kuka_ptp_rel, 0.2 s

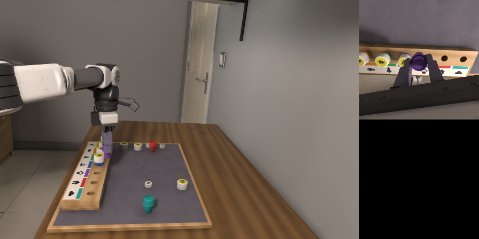R joints 73 104 -83 126 -76 86 -126, 619 -50 121, 2 0 -100, 0 -100 0, 30. Torso joints 602. Base. Camera 478 -851 459, 41 87 -28, 91 -41 9

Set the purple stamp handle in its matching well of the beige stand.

PTP_REL {A1 3.51, A2 -0.14, A3 1.29, A4 3.40, A5 0.51, A6 0.13, A7 0.04}
GRIP(0.0)
